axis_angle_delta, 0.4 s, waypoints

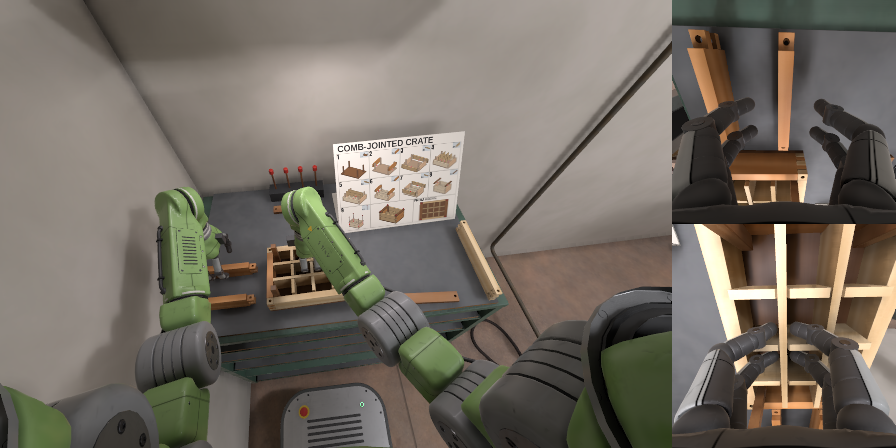R 494 27 77, 0 0 -100, -100 -4 0, 13, tips 19 -14 146, 18 14 146, -18 15 147, -18 -15 146. L 506 286 94, 0 0 -100, 100 1 0, 65, tips 18 41 147, 18 -41 146, -18 -40 146, -18 41 146. Base. Head -6 54. Camera 106 -6 791, 58 -6 -81, -11 -99 0

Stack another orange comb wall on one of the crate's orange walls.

right position: 0.0 0.0 1.0; gripper: 1.4; thumb: 0.0 -0.1 0.0; index: 0.0 0.0 0.0; middle: 0.0 0.0 0.0; ring: 0.0 0.0 0.0
left position: 0.0 0.0 0.0; rotation: -0.11 -0.07 0.99 0.1; gripper: 4.7; thumb: 0.0 -1.1 -0.1; index: 0.0 1.1 0.0; middle: 0.0 1.1 0.0; ring: 0.0 -1.1 0.0
base: 0.0 0.0 0.0
head: 0.1 0.0
